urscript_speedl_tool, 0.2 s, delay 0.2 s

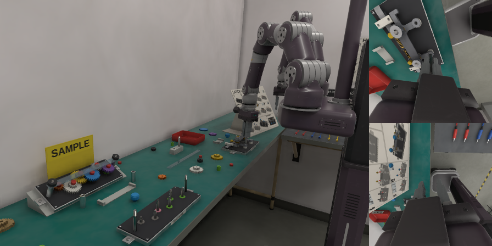R 575 274 1548, 0 100 0, 94 0 -34, 31. L 320 364 1271, 0 100 0, 44 0 -90, 9. Base. Camera 450, 1 24 97, 100 -4 0

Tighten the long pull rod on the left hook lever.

speedl(in_tool([0.000, 0.000, 0.000, 0.00, 0.00, 0.00]), a=5) # right
rq_move(170) # right
speedl(in_tool([-0.001, 0.001, 0.001, -0.02, 0.00, 2.25]), a=5) # left
rq_move(255) # left
set_base([0.000, 0.000, 0.00])
